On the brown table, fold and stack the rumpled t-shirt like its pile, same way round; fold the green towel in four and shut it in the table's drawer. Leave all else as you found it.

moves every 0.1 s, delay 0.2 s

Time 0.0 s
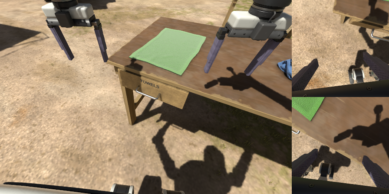C550 R571570334500600500600500491128e612514272 L445570354500600500600500491128e402513293 E505550

hold
E491498
E467492
E435484
E402477
E378471
E368469
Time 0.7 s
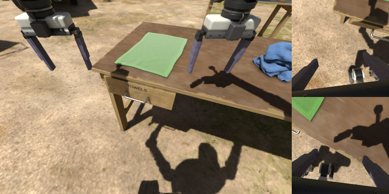C547 R545571347500600500599500514128e599516296 L418571337500600500599500514128e390515268 E492547

E372469
E390474
E420481
hold
hold
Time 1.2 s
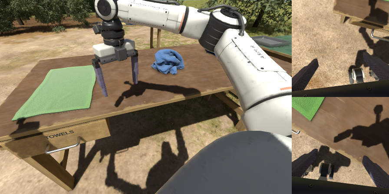C539 R465574348500600500571500571128e539519340 L369575264500600500571500571128e388518192 E455538

hold
hold
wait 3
R500499500 L500499500
R500496500e500496500 L500496500e500496500
R500490500e500490500 L500490500e500490500
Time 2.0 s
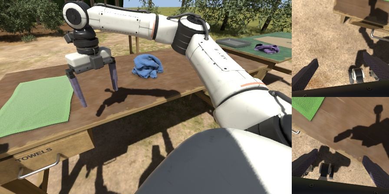C538 R457575346500600500566500575128e531519342 L367575254500600500566500575128e391518184 E451537

R500484500e500484500 L500484500e500484500
R500480500e500480500 L500480500e500480500
R500476500e500478500 L500476500e500478501
R500475500e499477499 L500475500e500477501
R500476500e499478499 L500476500e501478501
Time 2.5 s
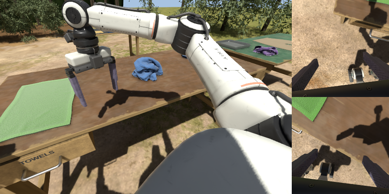C538 R457574346500600500566500575128e531519342 L367574254500600500566500575128e391518184 E451537

R500480500e500481500 L500480500e500481500
R500481500e500481500 L500481500e500481500
R500482500e500481500 L500482500e500481500
R500482500e500482500 L500483500e500482500
R500483500e500483500 L500483500e500483500
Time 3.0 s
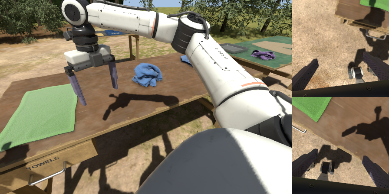C538 R457573346500600500566500575128e531517342 L367573254500600500566500575128e391516184 E451537

R500483500e500483500 L500483500e500483500
R500483500e500483500 L500483500e500483500
R500483500e500483500 L500483500e500483500
R500484500e500483500 L500484500e500483500
R500483500e500483500 L500483500e500483500
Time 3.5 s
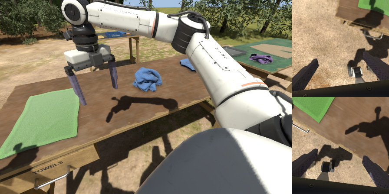C538 R457573346500600500566500575128e531518342 L367573254500600500566500575128e391517184 E451537

R500484500e500483500 L500484500e499483500
R500482500e500482500 L500482500e500482500
R500482500e500482500 L500482500e500482500
R500482500e500482500 L500482500e500482500
R500484500e500483501 L500484500e499483500
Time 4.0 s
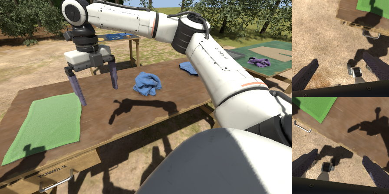C538 R457573346500600500566500575128e531517342 L367573254500600500566500575128e391516184 E451537

R500488500e500484501 L500488500e499484499
R500494500e501490501 L500494500e499490499
hold
hold
hold
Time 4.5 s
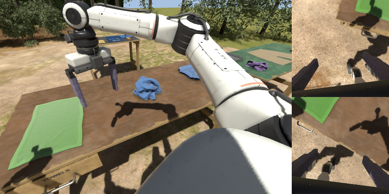C538 R457575346500600500566500575128e531520342 L367576254500600500566500575128e391519184 E451537

hold
hold
B500500498
B500500493
B500500486
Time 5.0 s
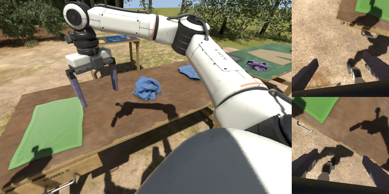C538 R457575346500600500566500575128e531520342 L367575254500600500566500575128e391519184 E451537

B500500478
L500499501 B500500470
R501500501 B500500463
L501500501 B500500457
L501500501 B500500451
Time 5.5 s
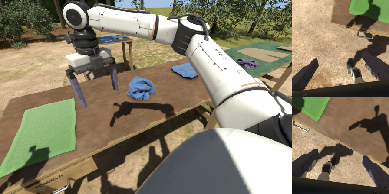C538 R457575346500600500566500575128e531520342 L367575255500600500566500575128e391519184 E451537

B500500445
B500500439
B500500434
L500500501 B500500430
R501499500 B500500427
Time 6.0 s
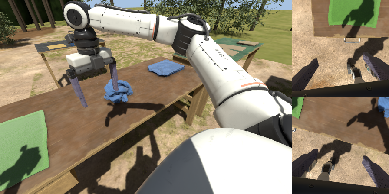C538 R457575346500600500566500575128e531520342 L367575255500600500566500575128e391519185 E451537

B500500424
B500500421
R500500500 B500500419
B500500419
B500500419
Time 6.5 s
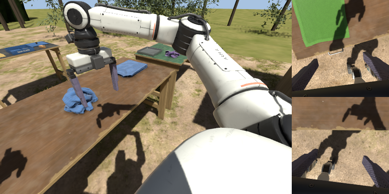C538 R457575346500600500566500575128e532520342 L367575255500600500566500575128e391519185 E451537

B500500419
B500500420
B500500422
B500500424
B500500428
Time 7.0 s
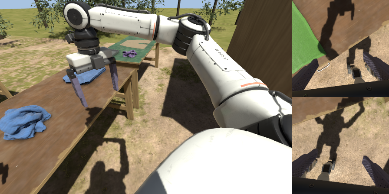C538 R457575346500600500566500575128e535520342 L367575255500600500566500575128e390519189 E451537

B500500432
B500500436
B500500441
B500500447
L500500499 B500500453
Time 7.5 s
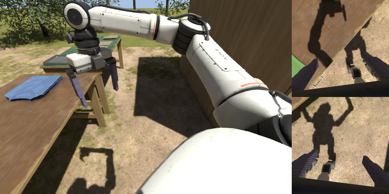C538 R457575346500600500566500575128e534520342 L367575255500600500566500575128e390519188 E451537

B500500459
B500500466
R499500500 B500500473
B500500481
R499500499 L500500499 B500500488
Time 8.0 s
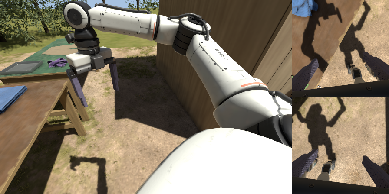C538 R457575346500600500566500575128e531520342 L367575255500600500566500575128e391519185 E451537

R499500499 L499500498
hold
hold
hold
hold
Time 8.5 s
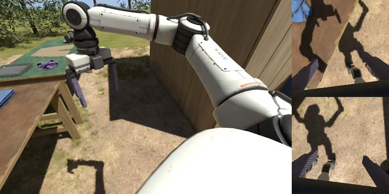C538 R457575346500600500566500575128e531520342 L367575254500600500566500575128e391519184 E451537

E507500
E529500
E560500
E594500
E620500
E636500
